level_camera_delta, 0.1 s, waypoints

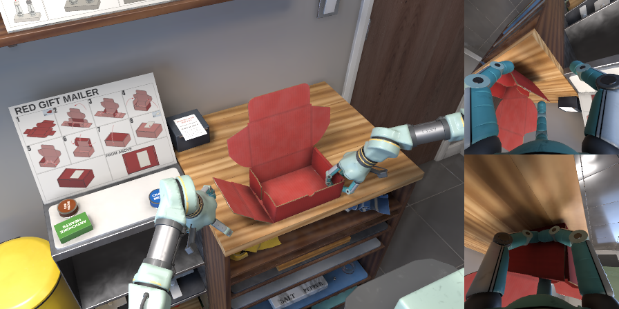R 303 955 868, -39 90 21, -55 -4 -83, 5, tips 0 -9 140, 9 -2 135, -2 13 143. L -65 864 663, 22 88 43, -89 36 -28, 100, tips 0 58 146, 50 -29 147, -50 -29 147. Base. Camera 981, -1 69 72, 100 1 0

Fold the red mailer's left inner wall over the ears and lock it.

R500512498499499499499t500513492i493503499m523475476 L500520500500501498501t500500500i500500500m500500500 B500500500
